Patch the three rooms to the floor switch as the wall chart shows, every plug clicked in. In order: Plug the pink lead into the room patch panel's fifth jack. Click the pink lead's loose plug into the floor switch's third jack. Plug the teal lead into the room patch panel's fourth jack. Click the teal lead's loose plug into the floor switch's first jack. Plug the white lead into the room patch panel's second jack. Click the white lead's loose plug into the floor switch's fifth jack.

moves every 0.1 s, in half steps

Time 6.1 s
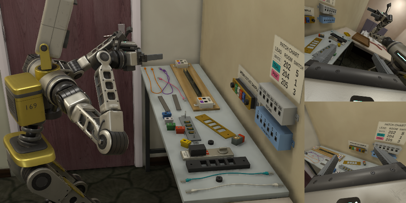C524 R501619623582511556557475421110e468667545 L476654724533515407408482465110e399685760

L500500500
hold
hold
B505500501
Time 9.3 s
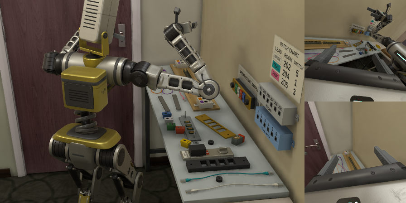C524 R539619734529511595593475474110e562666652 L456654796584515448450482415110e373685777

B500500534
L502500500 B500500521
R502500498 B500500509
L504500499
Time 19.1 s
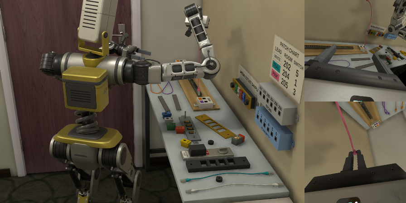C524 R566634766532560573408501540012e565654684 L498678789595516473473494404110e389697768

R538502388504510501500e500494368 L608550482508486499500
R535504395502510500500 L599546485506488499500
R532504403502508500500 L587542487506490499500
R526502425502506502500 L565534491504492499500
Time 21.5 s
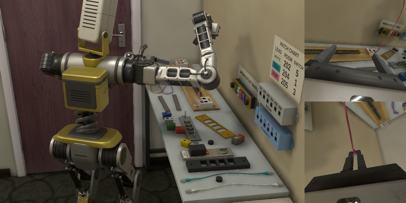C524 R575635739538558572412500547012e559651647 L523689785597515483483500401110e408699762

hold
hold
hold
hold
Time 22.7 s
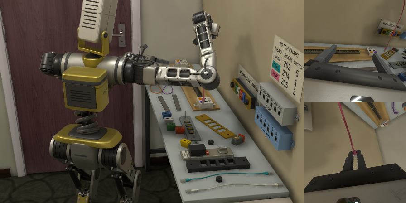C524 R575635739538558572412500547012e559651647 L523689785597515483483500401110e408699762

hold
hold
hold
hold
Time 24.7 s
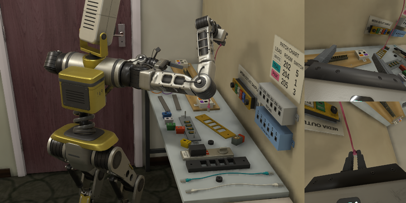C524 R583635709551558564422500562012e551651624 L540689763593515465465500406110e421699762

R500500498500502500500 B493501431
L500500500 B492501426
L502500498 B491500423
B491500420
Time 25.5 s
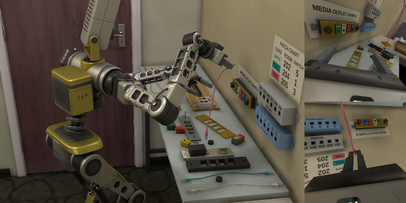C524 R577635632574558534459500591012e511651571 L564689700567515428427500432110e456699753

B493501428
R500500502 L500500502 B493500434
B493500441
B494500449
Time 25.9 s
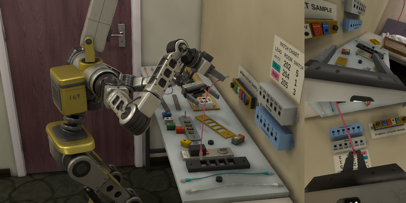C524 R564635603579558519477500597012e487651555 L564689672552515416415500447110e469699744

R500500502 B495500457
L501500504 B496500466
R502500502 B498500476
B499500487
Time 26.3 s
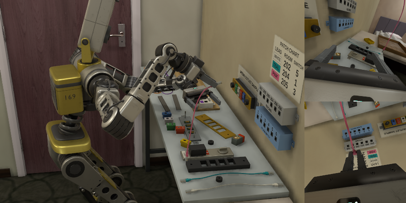C524 R556635590581558511486500599012e473651548 L563689658544515412410500455110e476699739

R503500504 L501500504
hold
hold
hold
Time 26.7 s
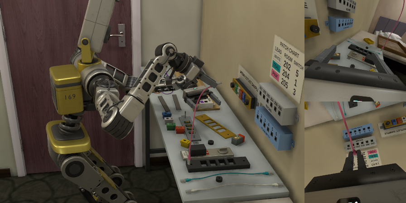C524 R557635590581558511487500599012e473651548 L563689659544515411410500456110e476699738

hold
hold
hold
hold
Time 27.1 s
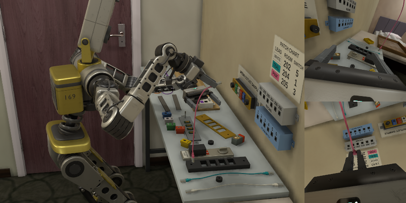C524 R557635590581558511487500599012e472651548 L563689659544515411410500456110e476699738

hold
hold
hold
hold
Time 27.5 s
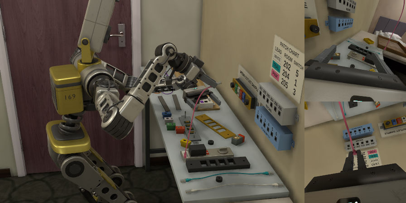C524 R557635590581558511487500599012e472651548 L563689659544515411410500456110e476699738

hold
hold
hold
hold
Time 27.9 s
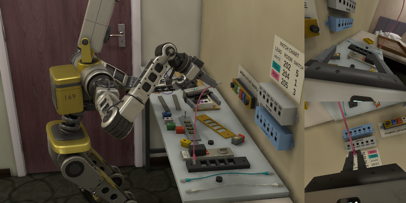C524 R557635590581558511487500599012e472651548 L563689659544515411410500456110e476699738

hold
hold
hold
hold
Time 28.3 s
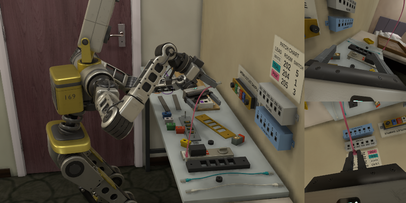C524 R557635590581558511487500599012e472651548 L563689659544515411410500456110e476699738

hold
hold
hold
hold
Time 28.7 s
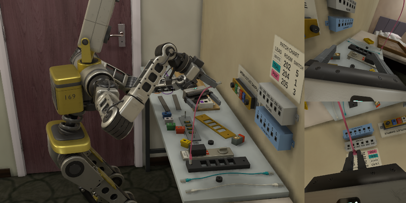C524 R557635590581558511487500599012e472651548 L563689659544515411410500456110e476699738

hold
hold
hold
hold
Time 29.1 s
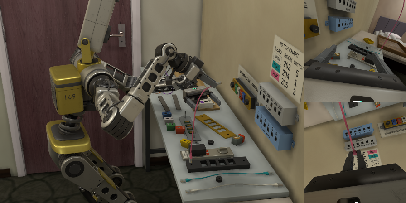C524 R557635590581558511487500599012e472651548 L563689659544515411410500456110e476699738

hold
hold
hold
hold
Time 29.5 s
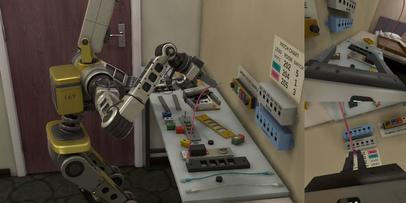C524 R557635590581558511487500599012e472651548 L563689659544515411410500456110e476699738

hold
hold
hold
hold
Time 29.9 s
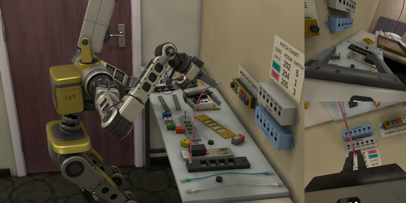C524 R557635590581558511487500599012e472651548 L563689659544515411410500456110e476699738

hold
hold
hold
hold
hold
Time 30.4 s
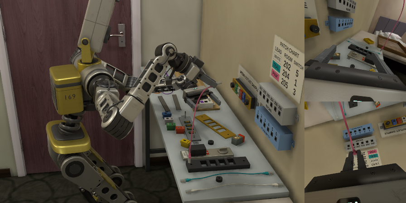C524 R557635590581558511487500599012e472651548 L563689659544515411410500456110e476699738

R519506493
R540514485
R565526479500498502500
R579534475499498504500
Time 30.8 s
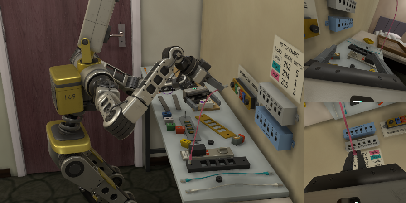C524 R564637587580559512486500599012e475651549 L563689659544515411410500456110e476699738

R576546479497496509500
R561556490496492515500
R548564498495488519500
R543568505495486521500
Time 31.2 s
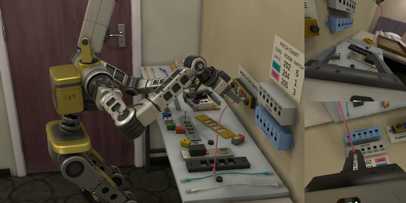C524 R578649584573567515480500598012e484653552 L563689659544515411410500456110e476699738

R552558508497490519500
R562540510498494512500
R573524510497496507500
R577512509
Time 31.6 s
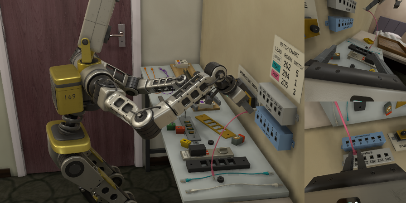C524 R589658586565574518474500597012e498657559 L563689659544515411410500456110e476699738

R566506509
R550504508
R527500504
hold
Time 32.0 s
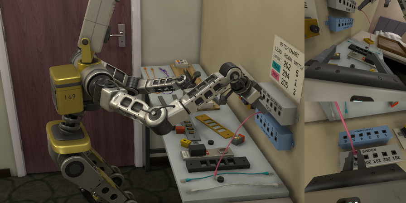C524 R603660588564575517474500596012e508658567 L563689659544515411410500456110e476699738

hold
hold
hold
R508498501
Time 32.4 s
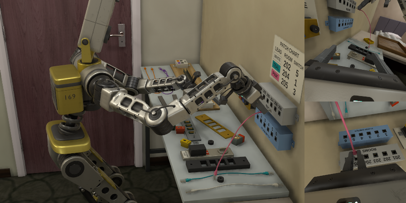C524 R603660588565574517474500597012e508658567 L563689659544515411410500456110e476699738

R515496504
R517496505
R517498503
R516500501
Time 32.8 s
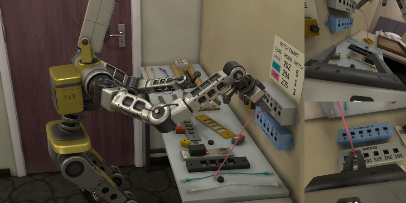C524 R606659588564574517474500597012e511657570 L563689659544515411410500456110e476699738

R514500502
R508502501500502500500
R506506501
R506508499
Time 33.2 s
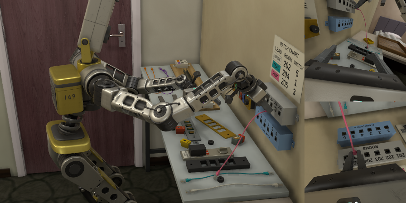C524 R607659588564575517475500597012e512657571 L563689659544515411410500456110e476699738

R506510499
R505506495
R507506491
R508506488
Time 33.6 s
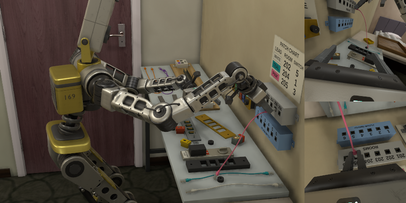C524 R607660588565574518474500597012e512657571 L563689659544515411410500456110e476699738

R508504487500502500500
hold
R508504487
hold
hold
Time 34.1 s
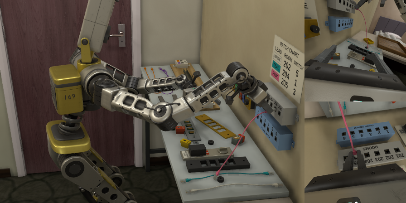C524 R607660588564575519472499596012e512657572 L563689659544515411410500456110e476699738

R508504488498506498505
R507504493498508498500
R506502497498508500500
R504500499498508500500
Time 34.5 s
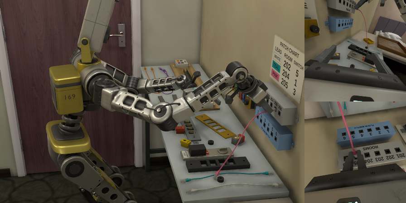C524 R607660588564575518474499597013e512657572 L563689659544515411410500456110e476699738

R503500504498506500500
R503498506501508504500
R502496510502510512500
R501496508505512515500
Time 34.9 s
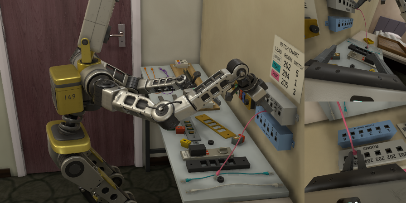C524 R607659589561578513481498598013e514656574 L563689658544515411410500456110e476699738

R503498506505510517500
R500498502498508514500
R500498500489504510500
R502500500484502503500
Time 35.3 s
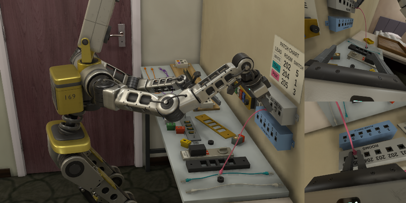C524 R608659589553584508487499599013e518652580 L563689659544515411410500456110e476699738

R502500500480500499500e500494502
R502500500484500499500
R502500500492500499500
R506500499500500500500
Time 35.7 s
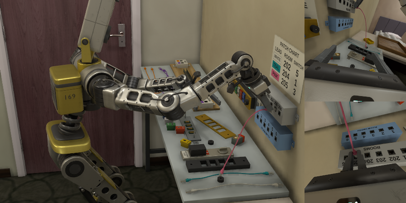C524 R608659589553585500487508599013e518651580 L563689659544515411410500456110e476698738

R510498500508500501500
R514498502512500500500
R514498502512500500500
R511498502
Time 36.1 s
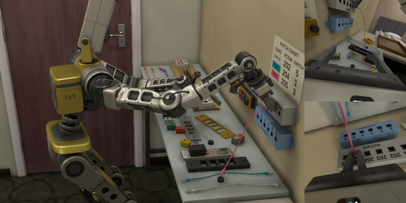C524 R610659589552585506487501599013e520649583 L563689659544515411410500456110e476698738

R512498502
R516498501
R521498503
R523498502
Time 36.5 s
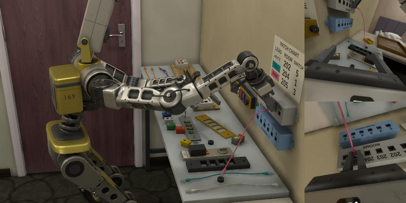C524 R610659590551586507487500599013e521648585 L562689659544515411410500456110e476698738

R502500500500500498500
R502500500499500496500
hold
hold
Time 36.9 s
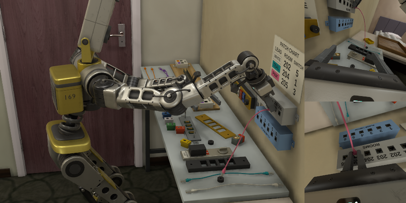C524 R610659590551586507487500599013e521648585 L563689659544515411410500456110e476698738

hold
hold
R498498500501500494500
R494498499
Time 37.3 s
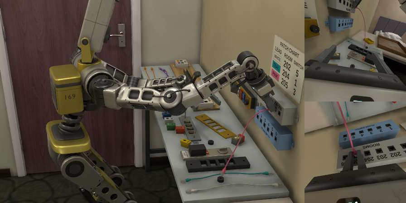C524 R610659590552585507487500599013e520649584 L563689659544515411410500456110e476698738

R492498499
hold
hold
R494498501500500502513
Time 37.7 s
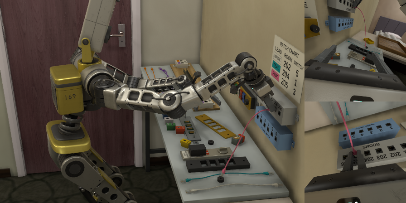C524 R610659590553584507487500599013e519650582 L563689659544515411410500456110e476698738

R498498500
hold
hold
hold
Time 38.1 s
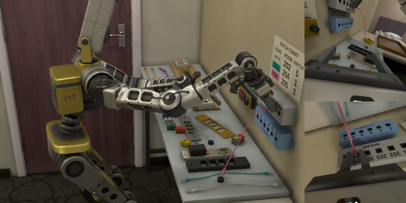C524 R610658590553585507487500599026e520650583 L563689659544515411410500456110e476698738

hold
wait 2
R486484498
R467470495
R444464493
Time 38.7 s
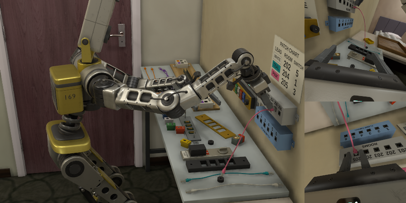C524 R605654589553585507487500599026e518650581 L563689659544515411410500456110e476698738

R427470490
R406484485
R390498484502500500503
R386512483500500502500
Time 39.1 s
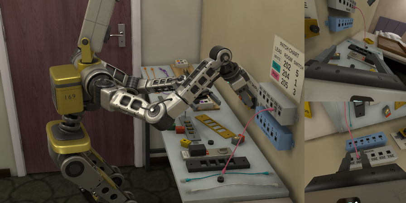C524 R585652586553584507487500599029e508654567 L563689659544515411410500456110e476698738

R392524484499500506500
R406546485500498512500
R422568485499496516500
R441590486499496520500
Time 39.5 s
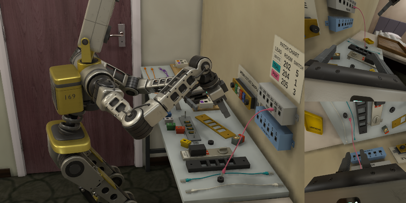C524 R567661583548588506486501599029e489654554 L563689659544515411410500456110e476698738

R455602487499496520500
R472600490499498516500
R487592494498498511500e472498489
R498588498e483500495
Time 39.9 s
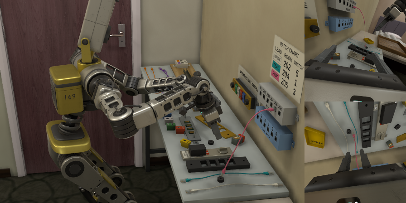C524 R561682581537593506484500599029e478651549 L563689659544515411410500456110e476699738

R506584501500500502500
R508586501
R508584501
R506568501
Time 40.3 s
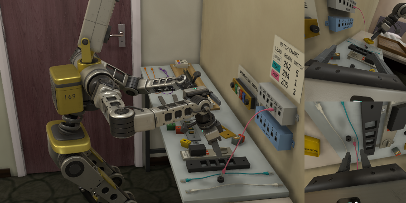C524 R562702581536593506484500599029e477651549 L563689659544515411410500456110e476698738

R506548501
R504526501
hold
hold
hold
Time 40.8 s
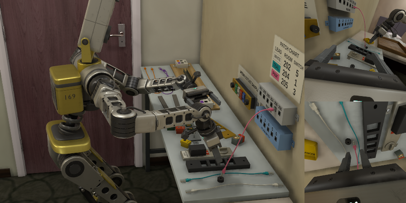C524 R563707582536593506484500599029e478652549 L563689659544515411410500456110e476698738

hold
R508516499500496502500
R516532497501492504500
R518542497501490504500
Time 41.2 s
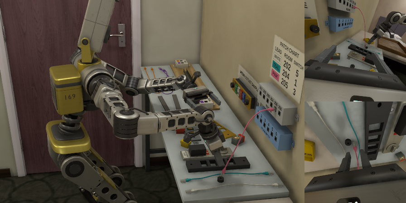C524 R565711581534594508481499598029e480653550 L563689659544515411410500456110e476698738

R518542499503492504500
R514540500502494502500
R512534502
R511528502
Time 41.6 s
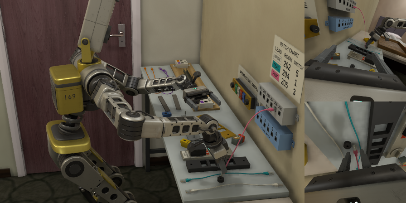C524 R568720581533594510477498597029e483655551 L563689659544515411410500456110e476698738

R509524503
R504516501
hold
hold
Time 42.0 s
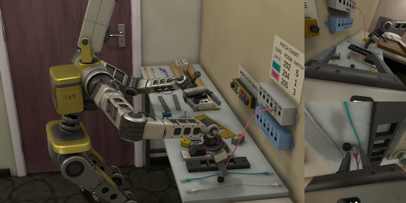C524 R569722582533594510477498597029e485656552 L563689659544515411410500456110e476698738

R500498500500500502495
hold
hold
hold
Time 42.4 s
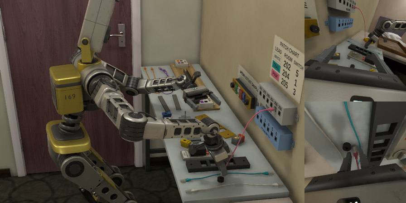C524 R569722582532594510477498597024e485656552 L563689659544515411410500456110e476698738

R500500500500500498476
hold
hold
hold
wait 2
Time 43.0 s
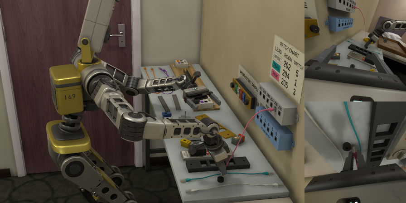C524 R569722582533594510477498597012e485656552 L563689659544515411410500456110e476698738

R502478500498492498500
R502454500495482493500
R507444505487464486500
R510448511481448481500
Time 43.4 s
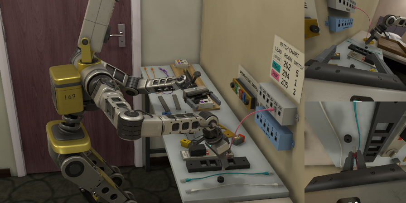C524 R570713582538592510459507591012e483655551 L563689659544515411410500456110e476698738

R516460513474434478500
R519470517469426475500
R519476519465422471500
R519476519463424470500
